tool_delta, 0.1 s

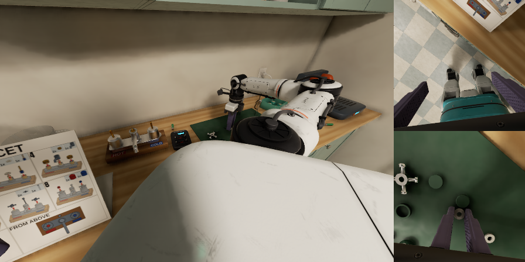R 192 466 605, 0 100 0, 59 0 81, 20. L -231 171 -38, 0 100 0, 32 0 95, 128. Base. Head -71 39. Camera 495, 0 63 77, 100 0 0

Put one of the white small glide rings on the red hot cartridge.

R512484472500500500480 L500500500 B500500500
